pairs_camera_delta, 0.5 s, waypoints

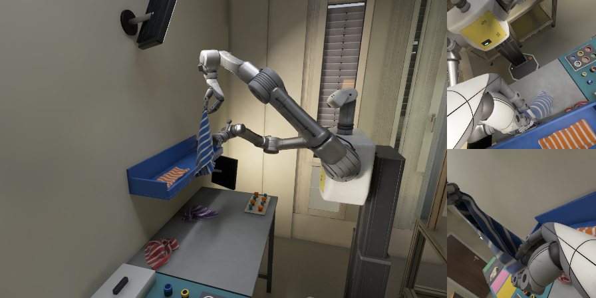R -50 -10 1241, 13 46 -88, -99 4 -12, 26, tips 15 30 134, 25 72 135, 6 72 135, -11 73 131. L -80 -178 1164, -52 79 33, -84 -55 1, 0, tips 18 -45 135, 26 -56 136, 7 -53 136, -11 -52 132. Base. Camera 831, -1 -96 -28

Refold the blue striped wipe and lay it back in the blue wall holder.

R: position x=+2 y=+2 z=-2 grip=-1 thumb thumb_x=+0 thumb_y=+0 thumb_z=+0 index index_x=+0 index_y=+0 index_z=+0 ring ring_x=+0 ring_y=+0 ring_z=+0 | L: position x=+0 y=+0 z=+0 thumb thumb_x=+2 thumb_y=-23 thumb_z=-9 index index_x=-4 index_y=+13 index_z=-5 middle middle_x=-1 middle_y=+8 middle_z=-4 ring ring_x=+0 ring_y=+0 ring_z=+0 | base forward=+0 left=+0 turn_left=+0.0
